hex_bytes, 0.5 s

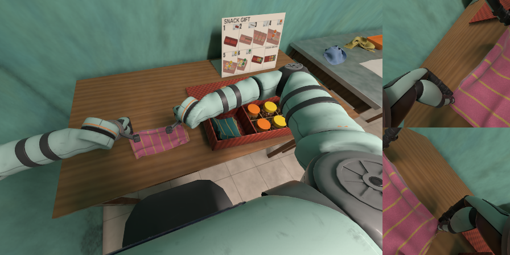R -34 470 310, 0 100 0, -39 0 92, 0, tips 12 32 106, 17 44 106, 3 42 106. L -227 468 248, 0 100 0, 19 0 -98, 0, tips 11 -32 105, 14 -43 105, 3 -41 105. Base. Head -17 52. Camera 543, 3 86 51, 100 -4 0

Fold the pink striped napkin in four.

8027F67B17E67F6801FFF8008008008008008008008008007F38087BA800800800FFF800800800800800800800800800800800800800800
